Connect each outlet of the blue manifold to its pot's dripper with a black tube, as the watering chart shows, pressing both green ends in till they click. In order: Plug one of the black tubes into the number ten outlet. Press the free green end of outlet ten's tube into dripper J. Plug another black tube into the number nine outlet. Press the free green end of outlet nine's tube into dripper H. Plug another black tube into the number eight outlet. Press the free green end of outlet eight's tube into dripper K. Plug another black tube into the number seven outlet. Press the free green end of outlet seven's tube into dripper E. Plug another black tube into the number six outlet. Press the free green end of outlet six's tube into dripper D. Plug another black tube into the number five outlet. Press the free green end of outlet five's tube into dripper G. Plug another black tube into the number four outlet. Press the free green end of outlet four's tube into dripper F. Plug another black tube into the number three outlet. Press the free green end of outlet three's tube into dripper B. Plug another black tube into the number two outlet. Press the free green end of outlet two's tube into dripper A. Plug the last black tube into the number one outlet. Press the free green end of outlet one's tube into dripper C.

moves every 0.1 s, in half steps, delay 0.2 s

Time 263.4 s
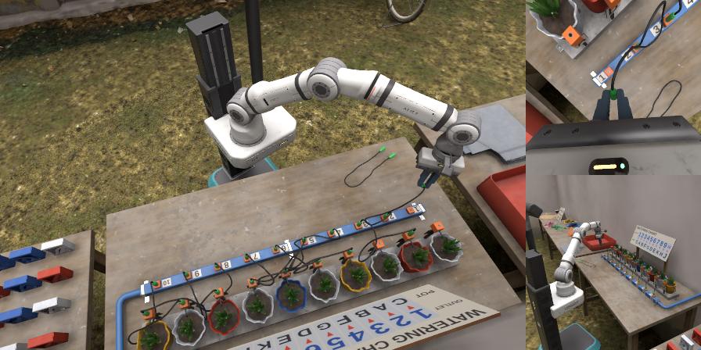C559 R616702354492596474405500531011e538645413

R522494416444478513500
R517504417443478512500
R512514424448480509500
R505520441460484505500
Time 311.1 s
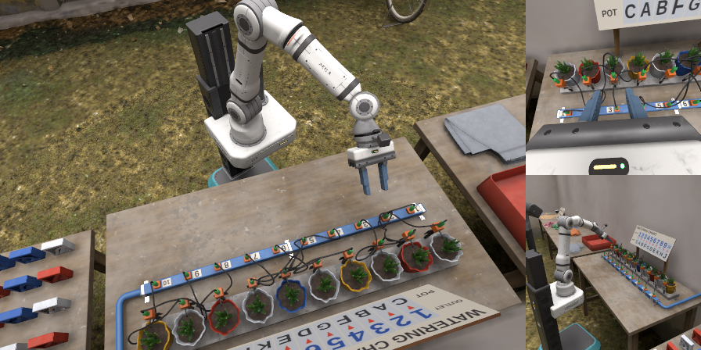C559 R566673340520570431404501473040e485607438

hold
hold
R502512490502502499481
R507530478502504499500
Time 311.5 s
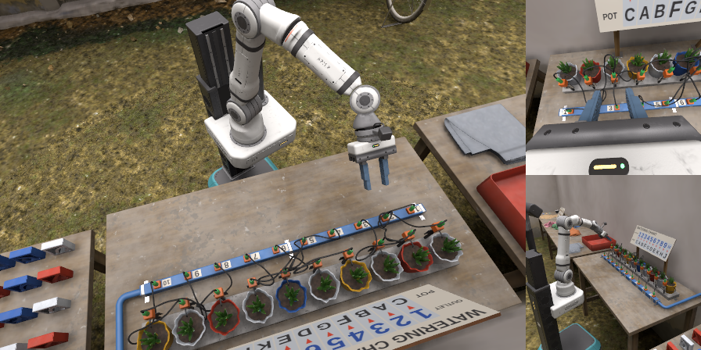C559 R566673340520570431404501473040e485607438

R512548467500508500500
R515558459500510500500
R515568451501512502500
R516572449501512502500
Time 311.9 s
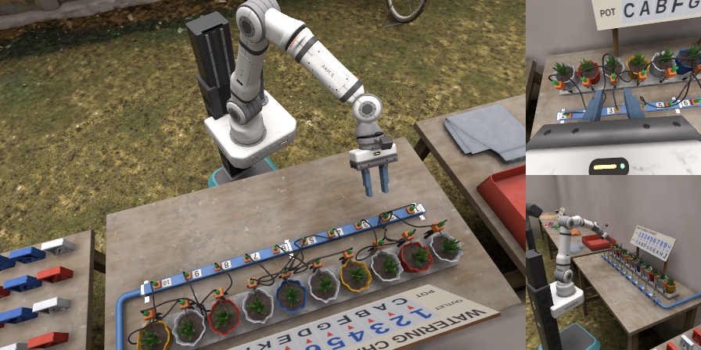C559 R569682334517570431402502478022e492610432

R517568451500512500500
R514560457500510500500
R511548465500508500500
R509536475499506498500
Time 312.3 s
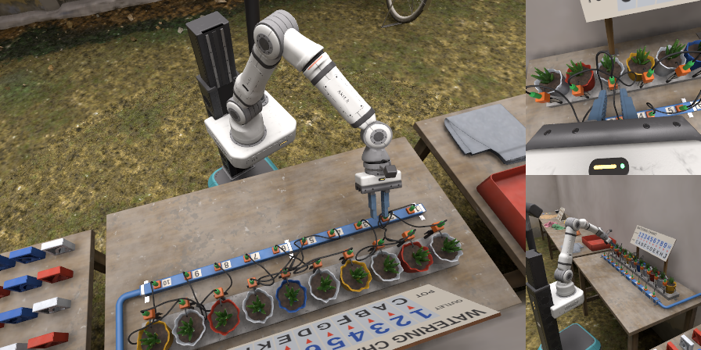C559 R572696324510571430401501487021e503617421

R504520487
hold
hold
hold
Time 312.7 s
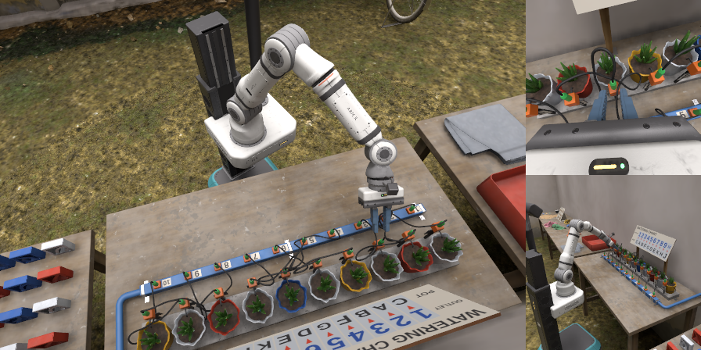C559 R574703319508571430401502490021e506619417

R501510488
R501520479
R501524477
R501518481
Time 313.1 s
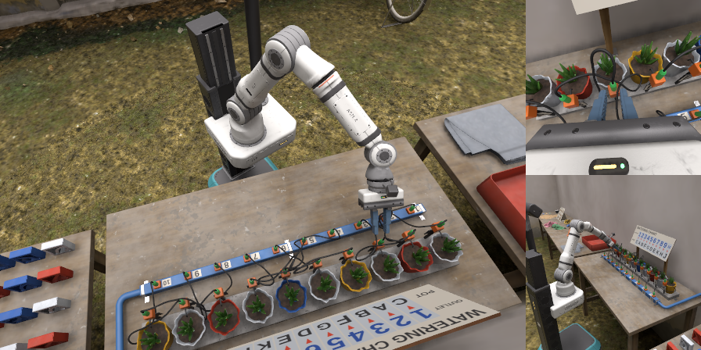C559 R574705316508571430401502490021e508621415

R502510487
R501506493
hold
hold
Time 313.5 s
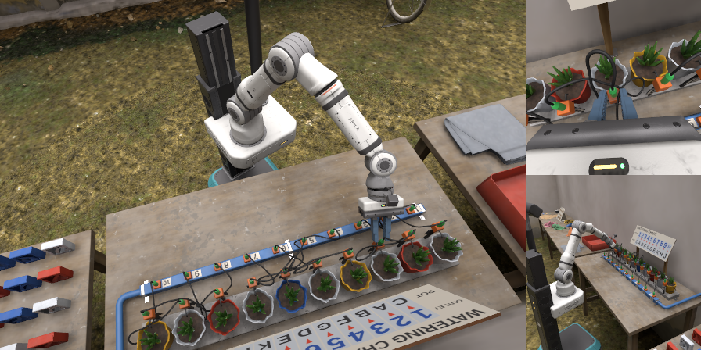C559 R574708314508571430401502490021e509623412

hold
R500498500500502500478
hold
R500500500
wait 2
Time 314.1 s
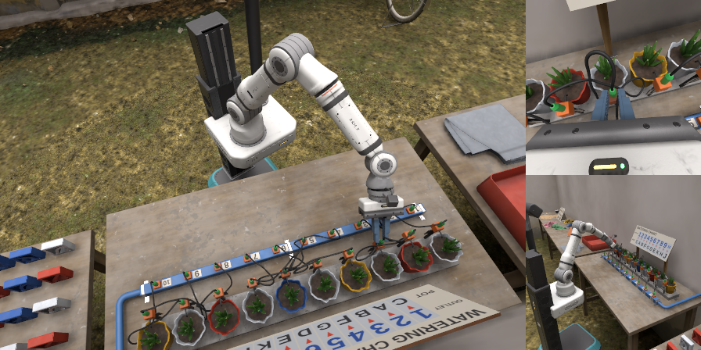C559 R574708314508571430400502491012e509623412

hold
R500504500
R500508500
R500514500
R500516500503500501500
R500518500505500502500
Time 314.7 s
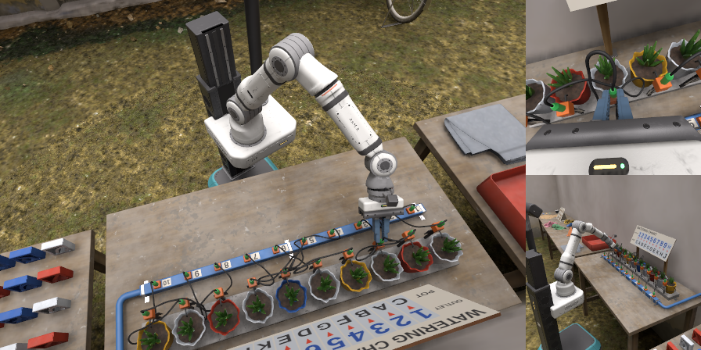C559 R574708314508570429400502491011e509623412

R499516498
R500512500
R500506500503500501500
R500502500
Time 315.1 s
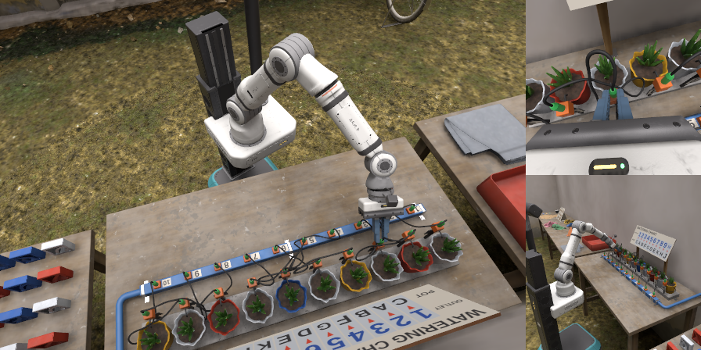C559 R574708314508571430400502491011e509623412

hold
R500502500500500500500
hold
hold
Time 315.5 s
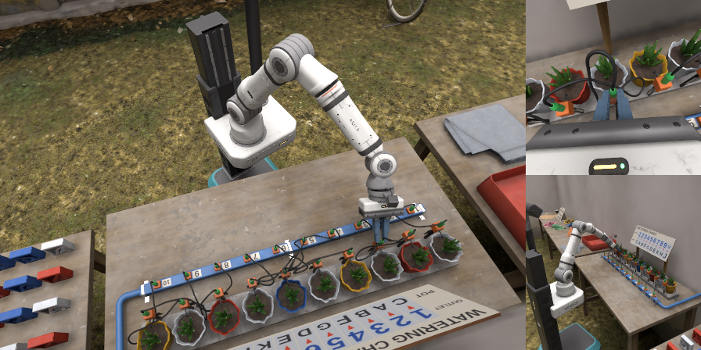C559 R574708314508571430400502491011e509623412

R500502500500500500529
hold
hold
hold
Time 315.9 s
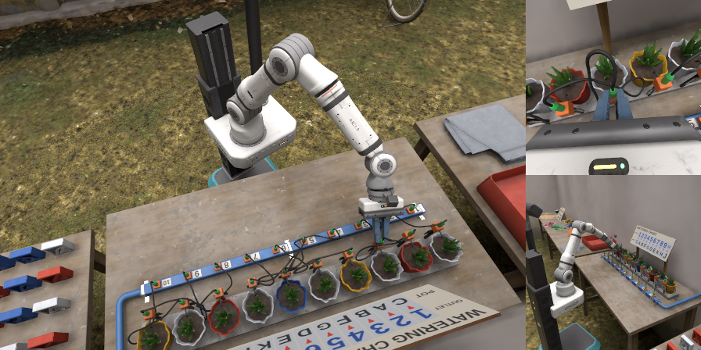C559 R574708314508571430400502490015e509623412

hold
hold
hold
hold
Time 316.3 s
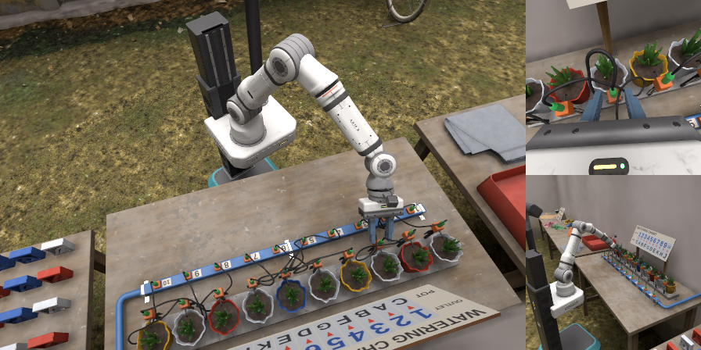C559 R574708314508571430400502491040e509623412

R498490510
R497474524
R495454543
R495436559
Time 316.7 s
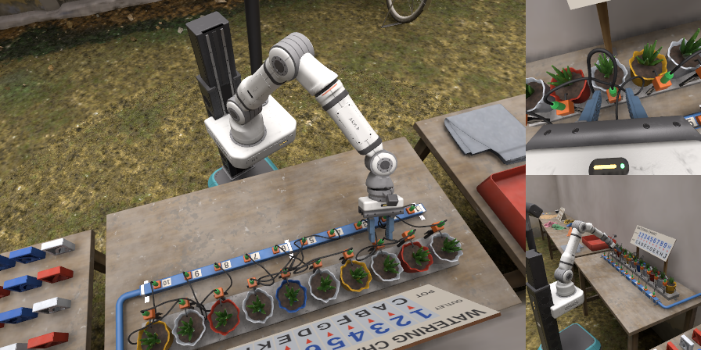C559 R574704317508571430400502490040e508621414

R492426567
R493418569
R495416564
R496414556
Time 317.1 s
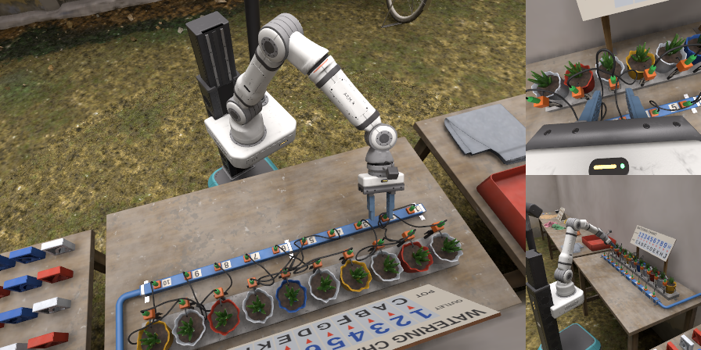C559 R572690330508571430400502490040e500614426

R494424546
R496440531
R500462518
R499484507
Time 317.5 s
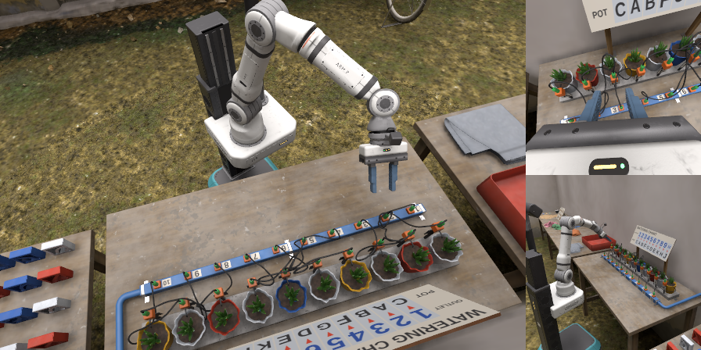C559 R571673341508571430400502490040e493609434

hold
hold
hold
hold
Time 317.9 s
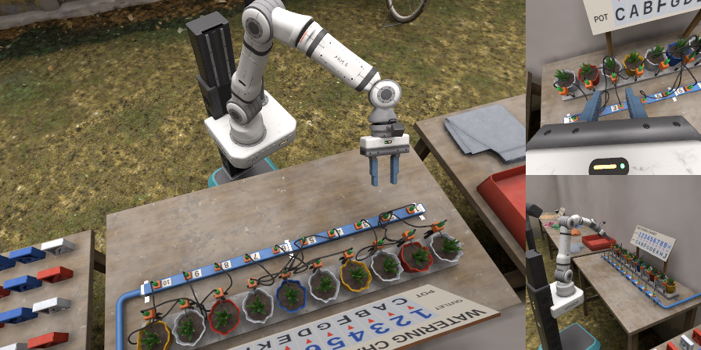C559 R571672341508571430400502491040e492609435

hold
hold
hold
hold
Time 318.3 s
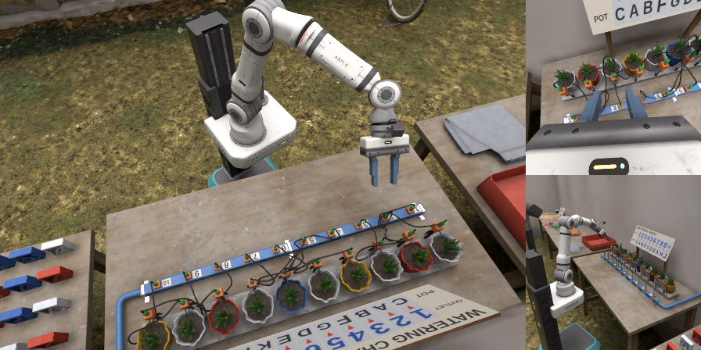C559 R571672341508571430400502491040e492609435

hold
hold
hold
hold
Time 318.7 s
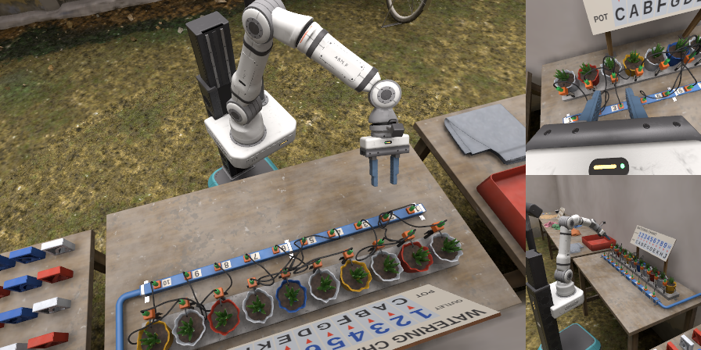C559 R571672341508571430400502491040e492609435

done
